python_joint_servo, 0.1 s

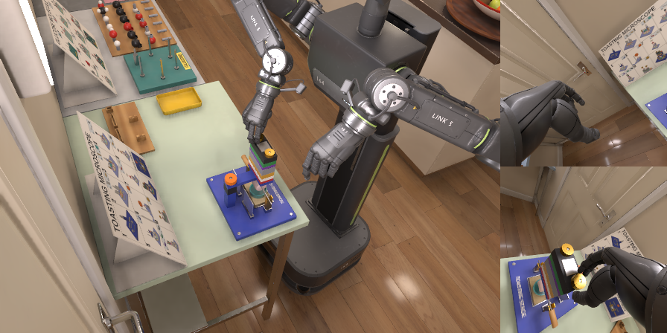R joints 133 21 -121 130 73 -50 90, 407 7 247, -2 -1 -100, 90 43 -2, 31, tips 10 17 104, 21 60 105, 8 62 105, -8 35 50, -18 34 45. L joints 142 66 -110 112 95 -81 43, 472 279 419, 0 0 -100, -100 4 0, 33, tips 13 -8 105, 12 -70 105, 5 -37 62, -9 -34 56, -18 -32 50. Torso joints 739. Base. Camera 926 605 1046, -41 -50 -76, -81 58 6
right.servo_j([2.317, 0.373, -2.105, 2.261, 1.278, -0.873, 1.577])
right.gripper.move(0.031)
right.move_thumb(0.010, 0.017, 0.104)
right.move_index(0.021, 0.060, 0.105)
right.move_middle(0.008, 0.062, 0.105)
right.move_ring(-0.008, 0.035, 0.050)
right.move_little(-0.018, 0.034, 0.045)
left.servo_j([2.487, 1.150, -1.924, 1.957, 1.652, -1.414, 0.749])
left.gripper.move(0.033)
left.move_thumb(0.013, -0.008, 0.105)
left.move_index(0.012, -0.070, 0.105)
left.move_middle(0.005, -0.037, 0.062)
left.move_ring(-0.009, -0.034, 0.056)
left.move_little(-0.018, -0.032, 0.050)
torso.move(0.739)
base.move(0.000, 0.000, 0.000)

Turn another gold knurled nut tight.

right.servo_j([2.256, 0.522, -2.137, 2.192, 1.557, -0.542, 0.666])
right.move_thumb(0.011, 0.018, 0.104)
right.move_index(0.020, 0.061, 0.105)
right.move_middle(0.007, 0.061, 0.105)
right.move_ring(-0.008, 0.035, 0.053)
right.move_little(-0.018, 0.033, 0.048)
left.move_thumb(0.013, -0.008, 0.104)
left.move_little(-0.017, -0.032, 0.049)
